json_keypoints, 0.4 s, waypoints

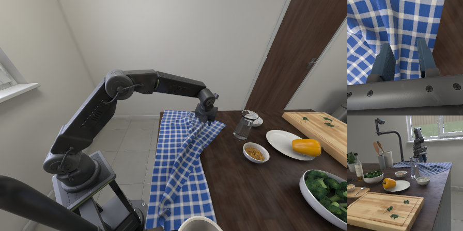R 554 -232 101, 38 8 -92, 27 -96 2, 36. Camera 83 -440 492, 59 55 -59, 69 -73 0
{"arm": {"points": [508.4, -242.2, 211.5, 546.8, -205.0, 100.5, 562.1, -259.1, 101.9]}}

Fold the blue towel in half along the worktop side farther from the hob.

{"arm": {"points": [610.4, -260.7, 137.1, 699.8, -230.6, 57.8, 701.2, -286.8, 57.9]}}
